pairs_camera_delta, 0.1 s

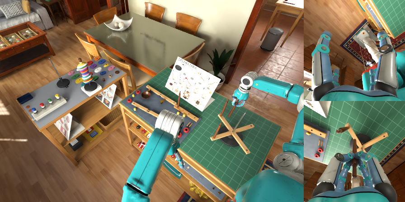R 547 16 1104, 2 65 76, 49 66 -57, 9, tips 0 -9 123, 9 0 123, 0 13 123, -12 0 123. L 58 206 667, 2 65 76, 67 -57 47, 126, tips 0 73 123, 73 0 123, 0 -73 123, -73 0 123. Base. Camera 1133, -2 -65 -76

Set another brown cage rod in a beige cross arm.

R: position x=+42 y=+12 z=-7 rotation rx=-0.2 ry=-5.2 rz=-6.1 grip=-9 thumb thumb_x=-1 thumb_y=+8 thumb_z=-4 index index_x=-12 index_y=+2 index_z=-6 middle middle_x=-2 middle_y=-17 middle_z=-9 ring ring_x=+16 ring_y=+2 ring_z=-9 | L: position x=+1 y=+0 z=-1 rotation rx=+0.1 ry=+0.0 rz=+0.0
